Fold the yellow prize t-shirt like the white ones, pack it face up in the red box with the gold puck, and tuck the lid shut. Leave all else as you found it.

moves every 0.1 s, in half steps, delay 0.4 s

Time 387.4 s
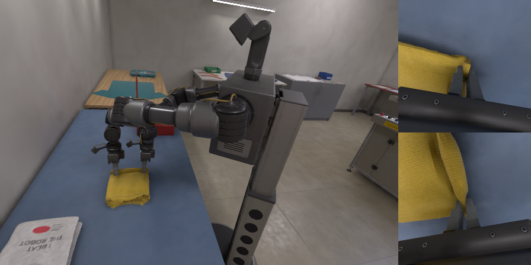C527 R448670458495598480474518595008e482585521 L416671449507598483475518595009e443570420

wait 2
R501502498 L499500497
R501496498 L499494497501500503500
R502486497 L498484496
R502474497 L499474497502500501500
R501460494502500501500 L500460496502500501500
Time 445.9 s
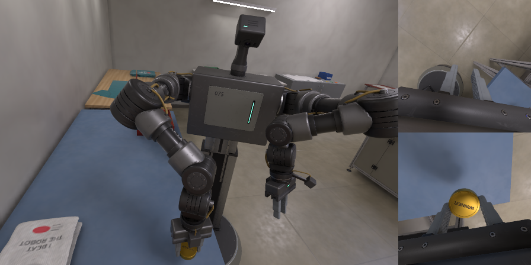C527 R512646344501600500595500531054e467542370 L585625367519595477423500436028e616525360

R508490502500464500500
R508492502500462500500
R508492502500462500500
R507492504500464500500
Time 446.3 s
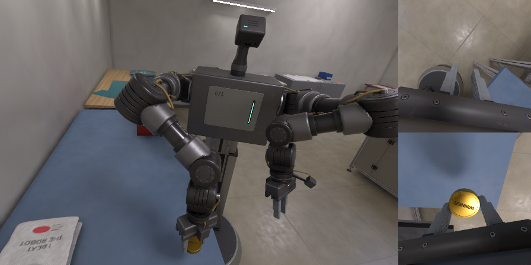C527 R515644347500600499584500554054e470538370 L585625367519595477423500436028e616525360

R507492504500464500500e503498499
R505494503500464500500e503498499
R506494501500462500500
R504494500500462500500
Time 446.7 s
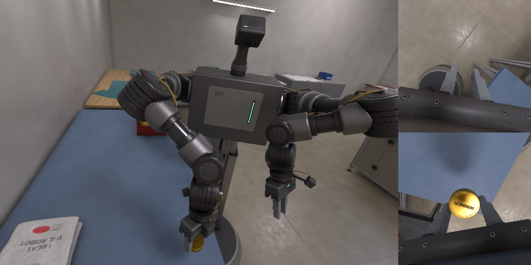C527 R517642347501600500567500574054e472536371 L585625367519595477423500436028e616525360

R506494501500464500500
R503496502500464500500
R502496501500464500500e500500500
R502496501500468500500e494508499
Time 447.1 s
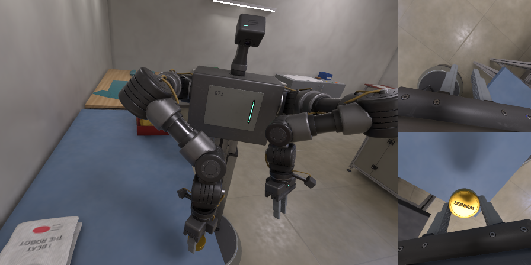C527 R518641347501600500547500588054e473534371 L585625367519595477423500436028e616525360

R501498498500474500500
R501500498500480500500
R500500500500484500500
hold
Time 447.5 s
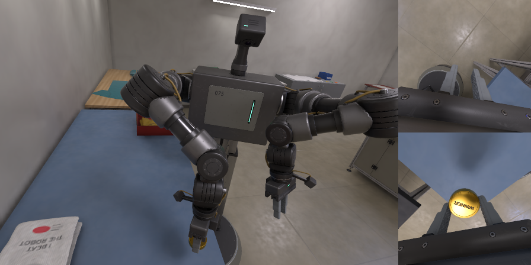C527 R518640348501600500523500597054e474533371 L586625367519595477423500436028e616525360

hold
hold
hold
B496500500
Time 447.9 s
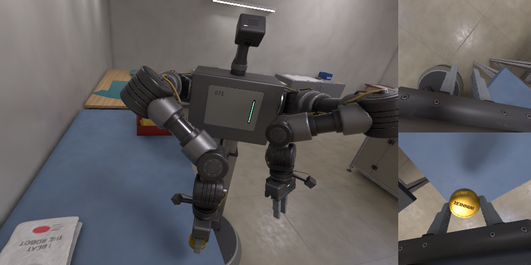C527 R519640348501600500510500599054e474534371 L585625367519595477423500436028e616525360

B490500500
B483500500
B476500500
B468500500
B461500499
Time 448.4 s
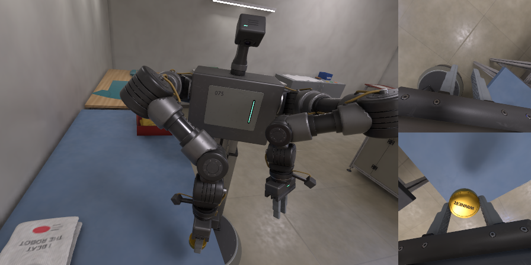C527 R519640348501600500510500599054e474534371 L585625368519595477423500436028e616525360

B455500499
B449500499
B444500500
B439500499
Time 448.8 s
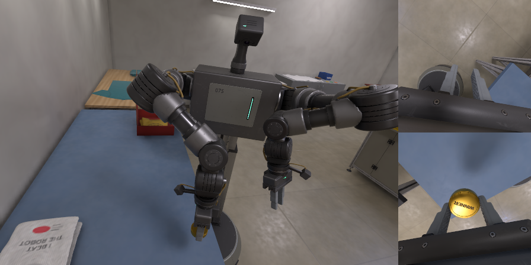C527 R520640357501600500510500599054e474534381 L586625377519595477423500436028e617525370

B436500499
B431500499
B428500500
B427500499
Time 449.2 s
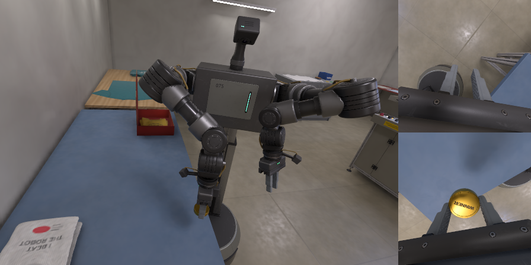C527 R522640381501600500510500599054e476534402 L589625401519595477423500436028e618525390

B425500499
B425500499
B424500499
B425500499
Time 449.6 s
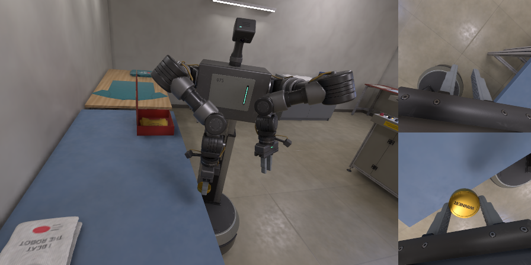C527 R525640410501600500510500599054e479534430 L592625430519595477423500436028e621525418

B426500499
B430500499
B434500499
B436500500
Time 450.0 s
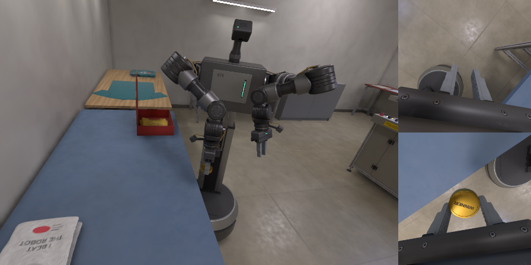C527 R527640437501600500511500599054e482534461 L594625457519595477423500436028e624525449

B442500500
B447500499
B451500499
B458500500
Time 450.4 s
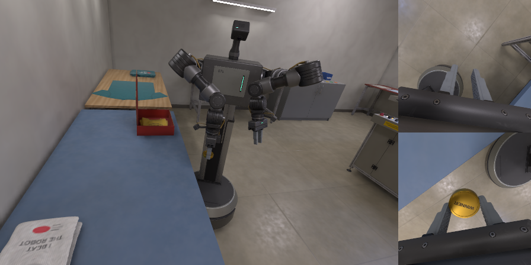C527 R531640471501600500511500599054e485534491 L598625490519595477423500436028e627525479

B464500500
B471500500
B478500500
B485500500
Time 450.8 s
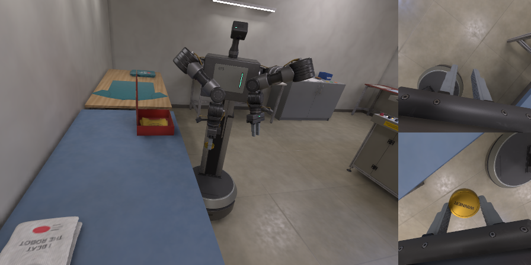C527 R533640493501600500511500599054e488534514 L600625512519595477423500436028e630525501

hold
B498500497
B500500491
B500500482
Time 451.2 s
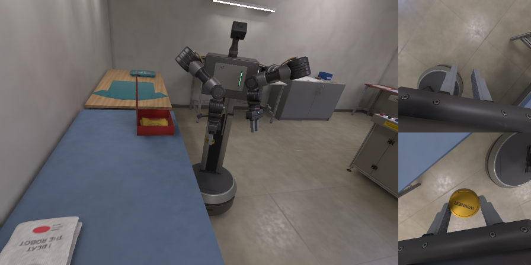C527 R534640504501600500511500599054e489534527 L601625523519595477423500436028e631525514

B500500473
R496498502 L496498502 B500500464
B500500456
R497500501 B500500449
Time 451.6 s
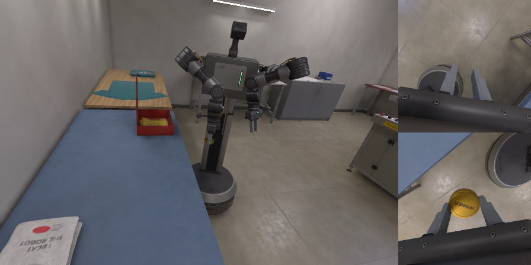C527 R532640505501600500513500599054e488534529 L600625523519595477422500438028e630525515

B500500442
R499500502 B500500435
B500500431
B500500426
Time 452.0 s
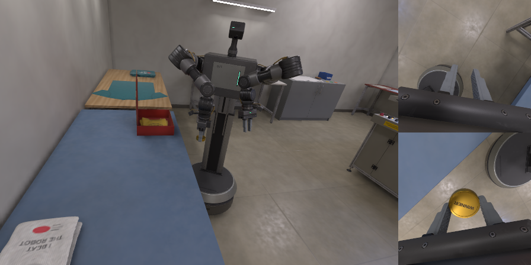C527 R518640509501600500524500597054e479533537 L587625520516595475415500447028e618525509

L497500501 B500500422
B500500418
L499500502 B500500415
R499498502 B500500414
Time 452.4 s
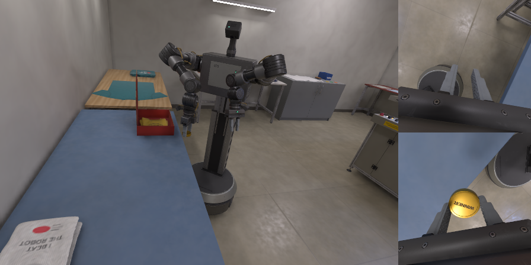C527 R499640518501600500539500592054e463534554 L569625517512595473408500461028e595525501

B500500415
B500500414
B500500417
B500500418
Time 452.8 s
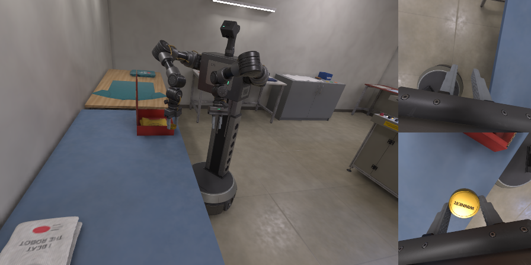C527 R471640539501600500562500578054e447534580 L538625520504595470401500487028e564525497

B500500421
B500500426
B500500431
B500500436
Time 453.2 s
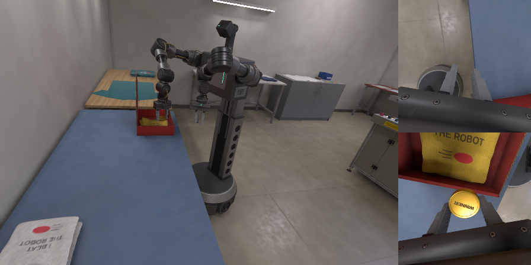C527 R452640565501600499579500561054e438533610 L512625529497595470401500512028e531525501

B500500444
B500500450
R502500497 B500500457
L501500498 B500500465
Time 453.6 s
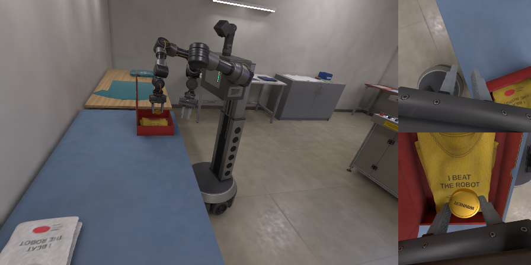C527 R440640590500600499591500543054e437533638 L491625543490595472405500533028e503525512

B500500474
L502500497 B500500483
R502498497 B500500491
L504500498
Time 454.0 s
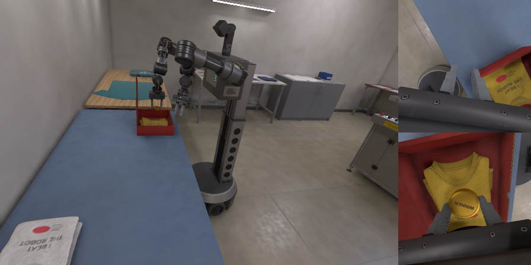C527 R436640606500600499595500531054e439533656 L481625553487595473410500544028e486525522

hold
R500500500
L500498500
hold
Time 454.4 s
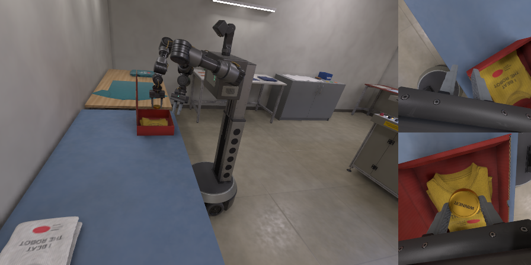C527 R435640613500600499597500525054e441534663 L477625557485595474413500549028e480525526

hold
hold
R499508497
R496520495
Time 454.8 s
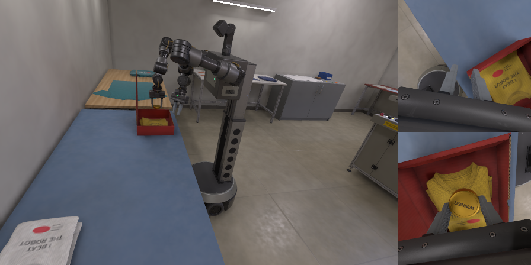C527 R435640613500600499597500525054e441534663 L477625557485595474413500549028e480525526

R492532490
R488542488
R488552488e496554488
R490560489502500501500e495566490
R494566491e497564486
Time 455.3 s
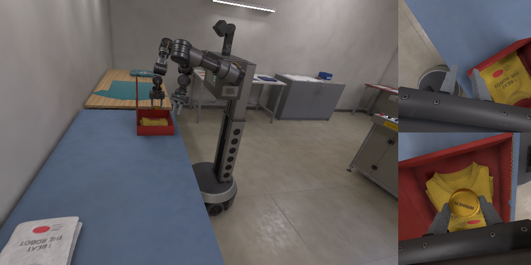C527 R434642612500600499597500525054e441535662 L477625557485595474413500549028e480525526

R495566492
R498562496
R499550497
R501534498
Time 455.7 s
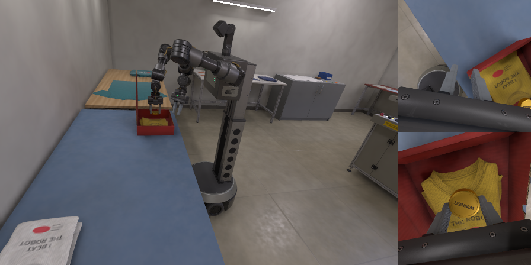C527 R432653610500600500597500525054e440545659 L477625557485595474413500549028e480525526

R501524498e501526498
R499512502e498520503
Re498510503
R500500500
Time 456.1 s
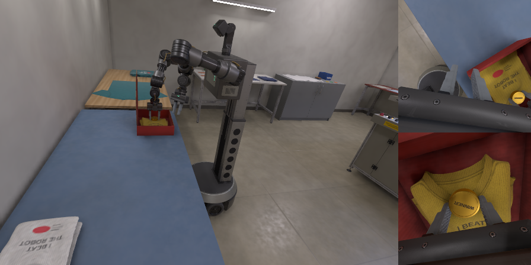C527 R432664609500600500597500525054e441555656 L477625557485595474413500549028e480525526

hold
hold
hold
hold
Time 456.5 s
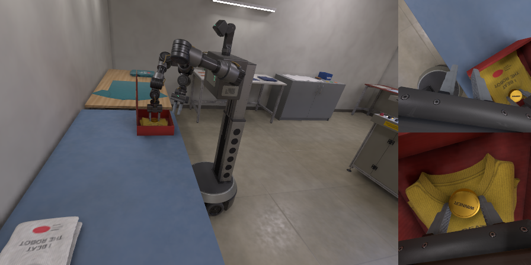C527 R432667609500600500597500525054e441559656 L477625557485595474413500549028e480525526

R500500500500500500516
hold
hold
hold
hold
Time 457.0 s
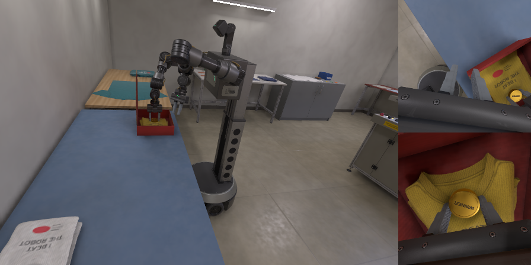C527 R432667609500600500597500525054e441559656 L477625557485595474413500549028e480525526

hold
R500494500 L499496497502498501500
R500486500 L496492491506496501500e517488480
R500472500 L492484483511492502500e531472461
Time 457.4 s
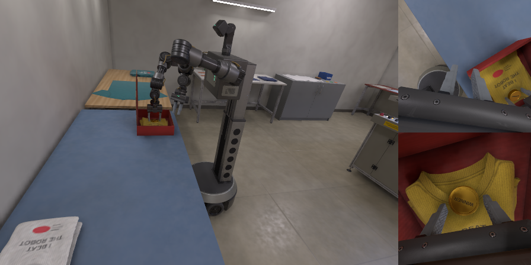C527 R432667609500600500597500525070e441559656 L477625557485595474413500549028e480525526

R502460501 L487478475516486505500e546466441
R500446500 L478466470520482505500
R502434501 L468458464525478506500
R500428500497500498497 L462452462527478505500
R499428502490500496500 L461452464527478505500
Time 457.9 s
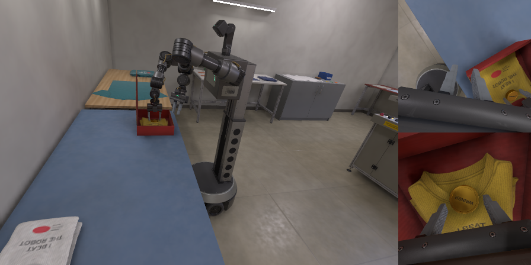C527 R432665609500600500597500525070e441557657 L476624556485596476412498548028e483523522

R494434513482500496500 L464454471526482504500
R487440532472500492494 L466458479522484502500
R477444556464500490488 L468460483520486498500
R470444575461500488500 L467460485518488497500
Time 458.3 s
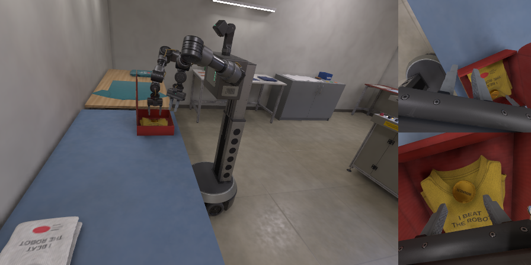C527 R432652609500600499597500525070e440548660 L471616549484598490406488533028e497518505

R464444588460500489493 L466460483520488498500
R464444593461500490500 L464460482520488498500
R463446590462500489494 L460458480520488498500e521494489
R464448581462500489500 L458458484520488498500
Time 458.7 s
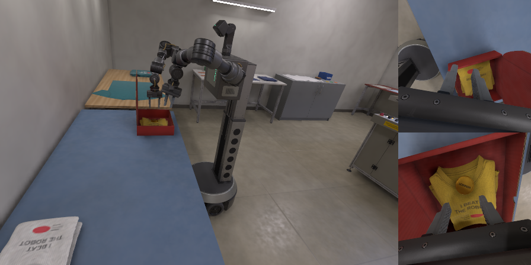C527 R430640614504598483597500525055e436541679 L464607543483599504403483519028e508519494

R466454566464500490500e535510606 L455460489523488498500
R471460550468500492500 L457464494528488496500
R469464535469500493495 L455466500534490498500
R464466527470500491500 L453468504537490497500
